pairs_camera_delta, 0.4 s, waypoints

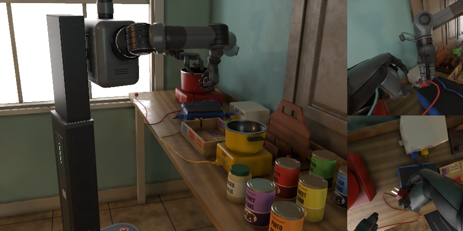R 149 -160 1781, -62 43 65, 46 88 -14, 19, tips 17 29 123, 25 65 125, 6 64 124, -14 43 56. L 123 -235 1835, 31 92 -24, -91 36 21, 24, tips 17 -19 124, 26 -74 125, 6 -44 74, -13 -40 67. Base. Camera 574, 1 -95 -31

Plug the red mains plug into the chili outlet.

R: position x=+23 y=+23 z=-75 rotation rx=-9.6 ry=+16.8 rz=-10.8 grip=-15 thumb thumb_x=+7 thumb_y=+41 thumb_z=-21 index index_x=-2 index_y=-23 index_z=-10 middle middle_x=+0 middle_y=-20 middle_z=-11 ring ring_x=+0 ring_y=+0 ring_z=+0 | L: position x=+0 y=+0 z=-1 grip=-1 thumb thumb_x=+0 thumb_y=+0 thumb_z=+0 index index_x=+1 index_y=+0 index_z=+0 middle middle_x=+0 middle_y=+0 middle_z=+0 ring ring_x=+0 ring_y=+0 ring_z=+0 | base forward=+0 left=+0 turn_left=+0.0
